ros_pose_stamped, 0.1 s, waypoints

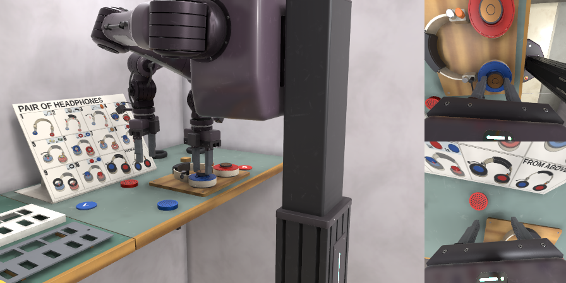R 474 -93 87, 0 0 -100, 26 -97 0, 71. L 289 -139 60, 0 0 -100, -99 13 0, 38. Base. Camera -394 803 375, 55 -81 -20, -83 -56 -1
right_pose: {position: {x: 0.4741, y: -0.0927, z: 0.0875}, orientation: {x: 0.991, y: 0.130, z: -0.001, w: 0.002}}
right_gripper: {position: 0.0711}
left_pose: {position: {x: 0.2887, y: -0.1393, z: 0.0597}, orientation: {x: -0.658, y: 0.753, z: 0.001, w: 0.000}}
left_gripper: {position: 0.0380}
base: {forward: 0.0000, left: 0.0000, turn_left: 0.000}

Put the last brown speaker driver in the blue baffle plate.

right_pose: {position: {x: 0.4740, y: -0.0924, z: 0.0875}, orientation: {x: 0.992, y: 0.125, z: 0.002, w: 0.001}}
left_pose: {position: {x: 0.2896, y: -0.1396, z: 0.0551}, orientation: {x: -0.656, y: 0.754, z: -0.002, w: -0.001}}
left_gripper: {position: 0.0000}
base: {forward: -0.0003, left: 0.0000, turn_left: 0.000}
